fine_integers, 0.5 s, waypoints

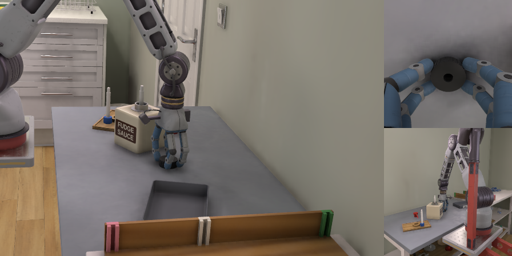R 761 -153 19, 0 0 -100, -25 97 0, 40, tips 18 -28 146, 18 28 146, -18 27 147, -18 -27 146. Camera 424 -1521 600, 26 91 -33, 96 -25 7
76102,-15304,1866,-4010,31138,-19,3978,1822,-2755,14641,1842,2823,14637,-1842,2677,14659,-1842,-2654,14642

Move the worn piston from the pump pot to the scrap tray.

75759,-13184,11170,327,33866,110,5071,1821,-3315,14643,1842,3377,14633,-1842,3334,14663,-1842,-3338,14640
